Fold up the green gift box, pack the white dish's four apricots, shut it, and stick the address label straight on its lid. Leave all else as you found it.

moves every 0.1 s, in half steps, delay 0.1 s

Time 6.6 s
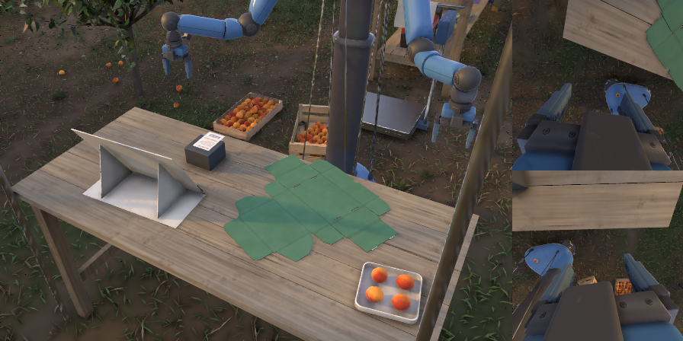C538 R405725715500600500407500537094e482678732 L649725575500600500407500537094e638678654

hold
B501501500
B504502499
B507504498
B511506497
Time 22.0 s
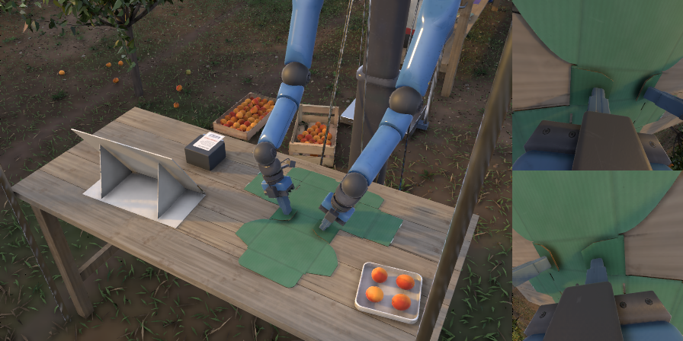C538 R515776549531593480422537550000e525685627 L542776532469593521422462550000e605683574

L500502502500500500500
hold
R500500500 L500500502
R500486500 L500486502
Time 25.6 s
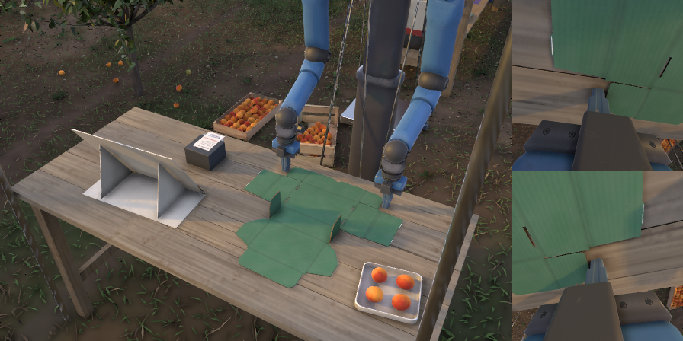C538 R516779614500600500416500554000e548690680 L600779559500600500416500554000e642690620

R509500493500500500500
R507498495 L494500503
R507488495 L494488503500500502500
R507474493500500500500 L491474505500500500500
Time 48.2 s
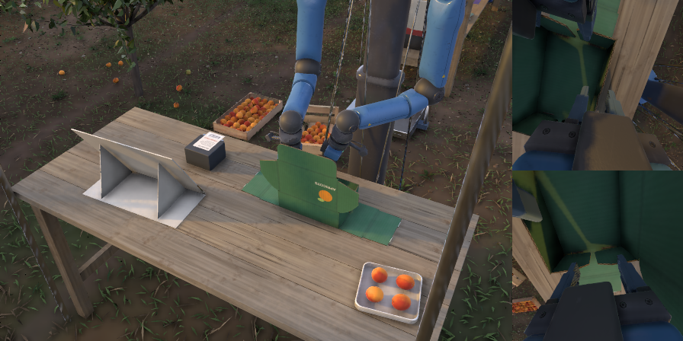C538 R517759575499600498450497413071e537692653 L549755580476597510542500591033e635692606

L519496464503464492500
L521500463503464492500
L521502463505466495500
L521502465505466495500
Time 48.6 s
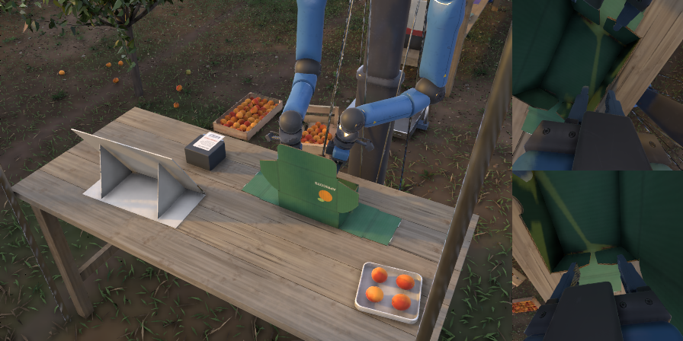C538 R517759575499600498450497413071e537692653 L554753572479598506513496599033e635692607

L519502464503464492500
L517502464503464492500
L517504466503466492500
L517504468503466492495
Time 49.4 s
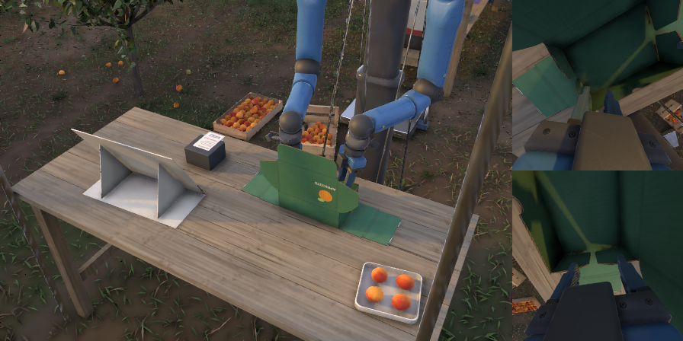C538 R517759575499600498450497413071e537692653 L563754559487599502459493591028e633693606

L506506475503466492500
L503508476503466492500
L501508476501466492500
L501508476501464490500
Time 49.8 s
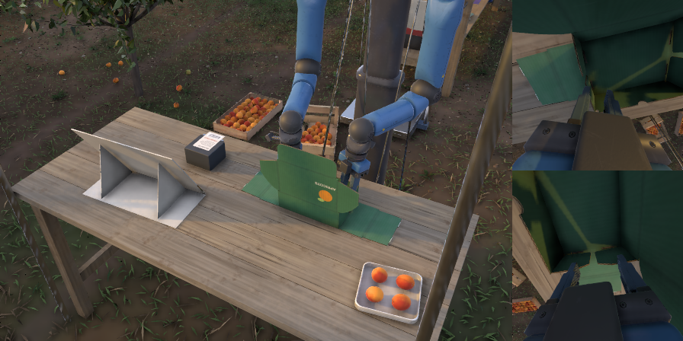C538 R517759575499600498450497413071e537692653 L564755554492600501436495577028e630693604

L501508478501464490500
L499508478501466492500
L501508480501470494500
L500506484501476494500
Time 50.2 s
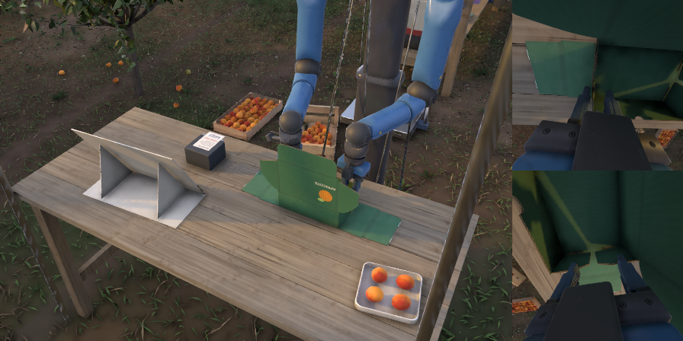C538 R517759575499600498450497413071e537692653 L565756550499600500418499557028e626692601

L499504490503486496500
hold
hold
hold
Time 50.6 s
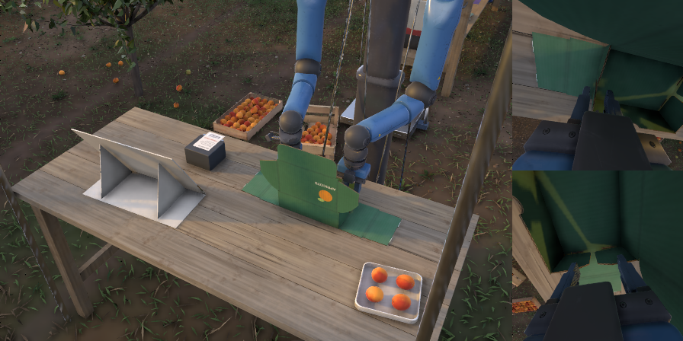C538 R517759575499600498450497413071e537692653 L566757549500600501413500549028e625692600

hold
L497502495
L495504493
hold
hold
L497502495
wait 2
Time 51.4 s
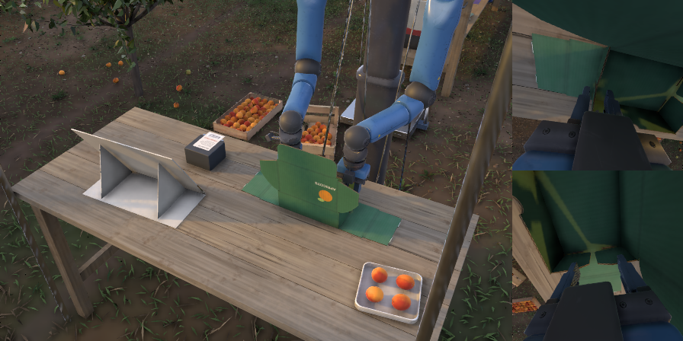C538 R517759575499600498450497413071e537692653 L565757548500600501413500550028e625692599

L496512497500502500500
L496526499
L496542501498504500500
L496552501498504500494
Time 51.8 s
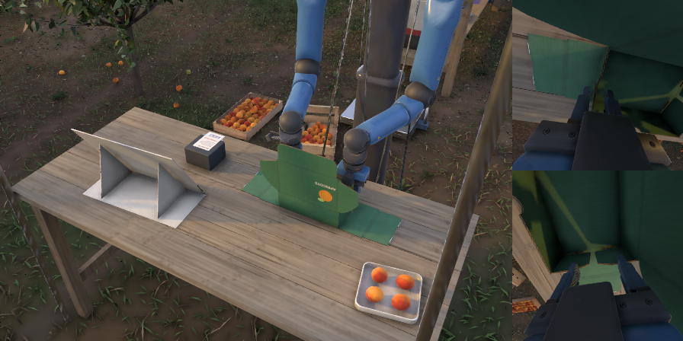C538 R517759575499600498450497413071e537692653 L565760548500600501414500551028e625692599

L496556499
L497554495
L499546496
L498536498500500500494
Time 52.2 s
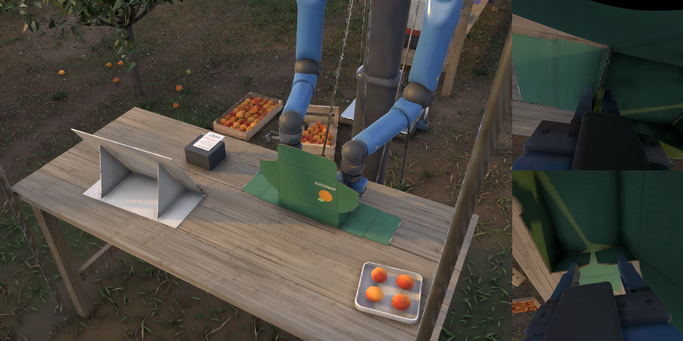C538 R517759575499600498450497413071e537692653 L565772549500600500414500552022e623692598

L496522497
L496510497500500500497
hold
L499502496500500500495
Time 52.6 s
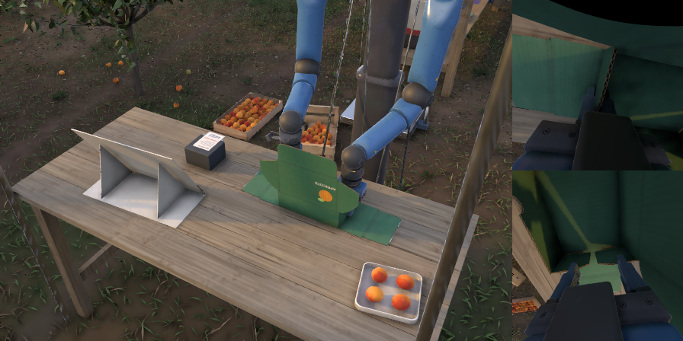C538 R517759575499600498450497413071e537692653 L565776549500600500414500552013e622692597

hold
L496500497502500500497
L496500497
hold
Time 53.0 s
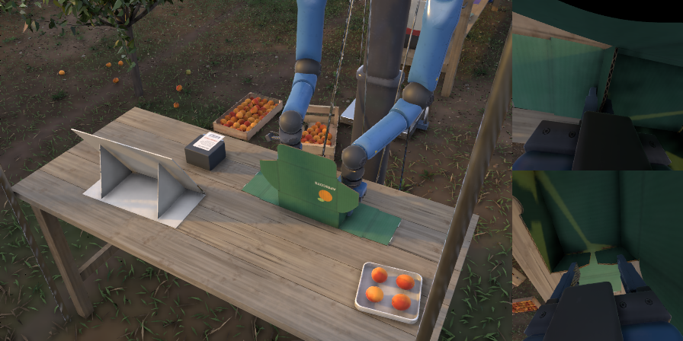C538 R517759575499600498450497413071e537692653 L565776549500600500414500552006e623692597

hold
L498502498
L498510498
L498520498
L498530498
L499540496
L501536496502500498504
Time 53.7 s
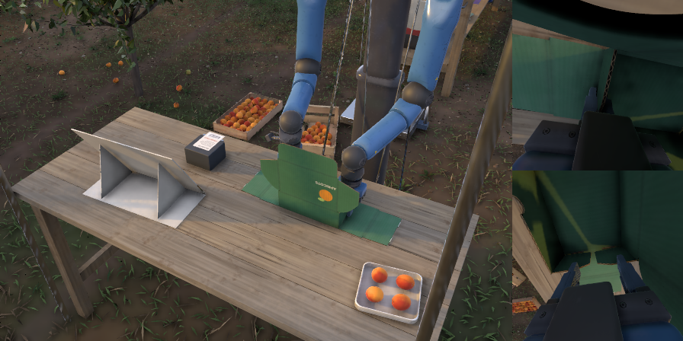C538 R517760576499600498450497413069e537692653 L565777549500600499414500552007e622692597

hold
hold
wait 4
R497504495
R494488497505502497460
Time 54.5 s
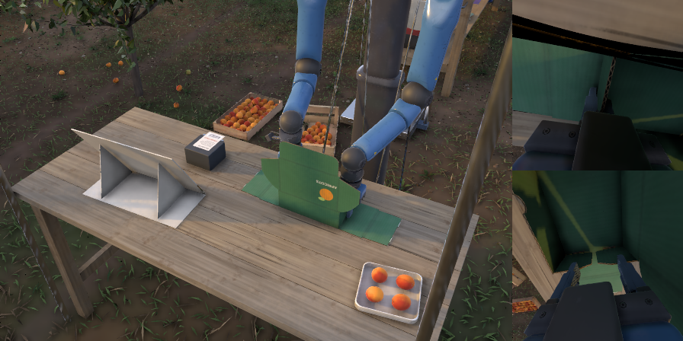C538 R517760576499600498450498413071e537692653 L565778549500600499414500552007e621692596

R489478507503514496460
R483478518500528498460
R480490526498534498460
R478500527499536496460
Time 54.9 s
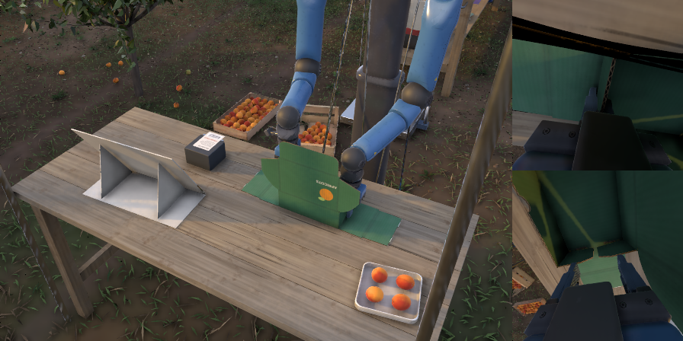C538 R515756579500600499441499419064e537692655 L565778549500600500414500552007e622692597

R476506527499536496460
R475508523498536498465
R475508523500536498500
R471508522500536498500
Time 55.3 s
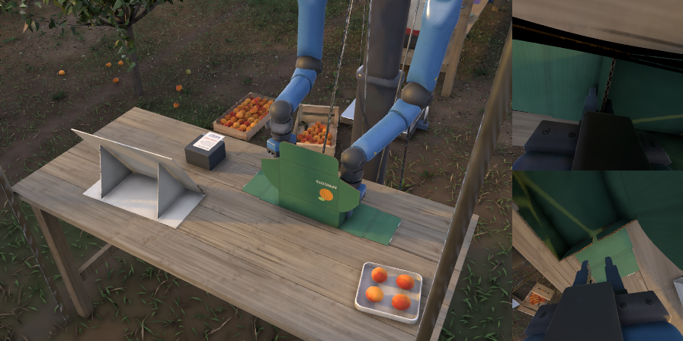C538 R510756586502600496421499439021e539693661 L565778549500600500414500552007e622692597

R466510524500538498500
R465512521500538498500 L501530496500500500500
R461512519502536500500
R459514519504536501500
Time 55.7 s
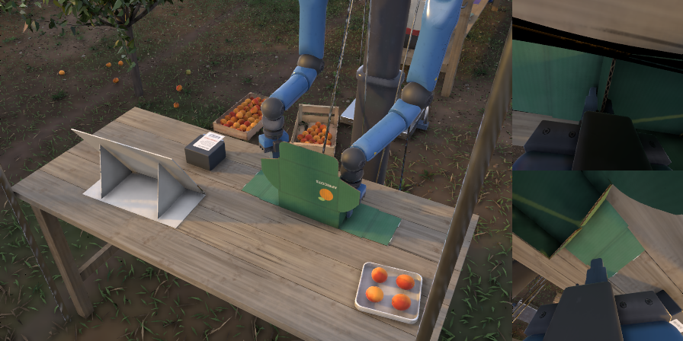C538 R503757593503600495406501467000e541692664 L565778549500600500414500552007e621692596

R455516516504536499500
R452518513502536498500
R450518513504536501500
R449518515504536501500
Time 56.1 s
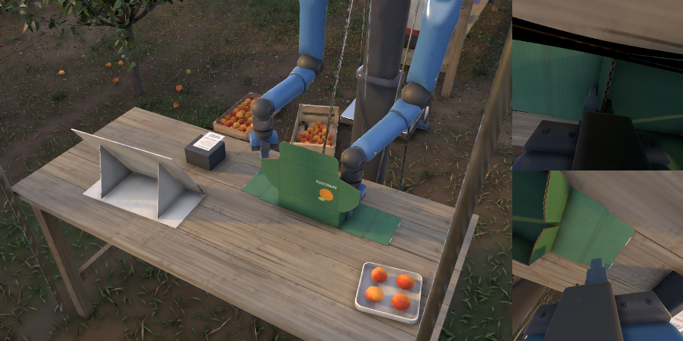C538 R494760597502600496400502491000e540692662 L565778549500600500414500552007e621692597

R450518513504536501500
R450520513504536499500
R454524512504536499500
R458530508504536501500
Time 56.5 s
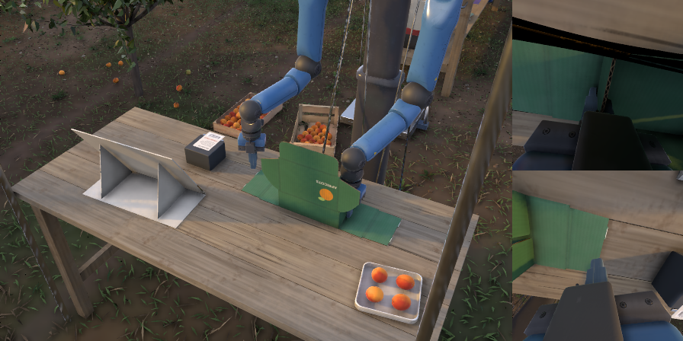C538 R484764601502600498402502519000e537693658 L565778549500600500414500552007e621692596

R468542500504536503500
R477552493504532503500
R485550490502526502500
R491540489502518502500
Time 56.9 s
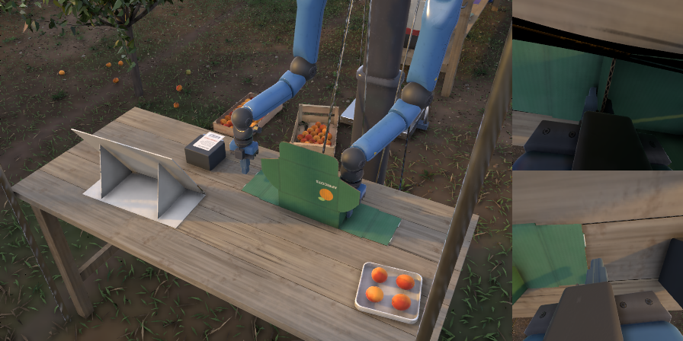C538 R476774602500600500412501547000e531692653 L565778549500600500414500552007e622692597

R497524492502508500500
R499508494500502500500
hold
hold
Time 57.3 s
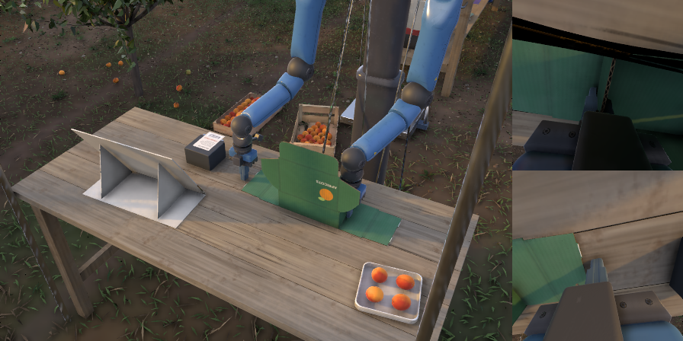C538 R476778602500600500415500552000e530692652 L565778549500600500414500552007e622692597

R497504494
hold
R501504492
R509506493502502498500
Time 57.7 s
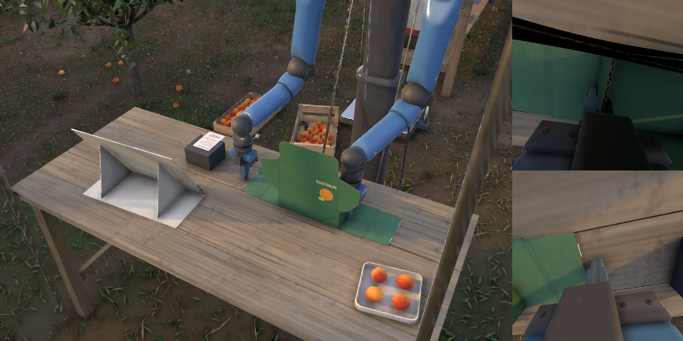C538 R476778602500600500415500552000e530692652 L565778549500600500414500552007e621692597

R515508492
R518506488
R514504488500500500500
R510506487
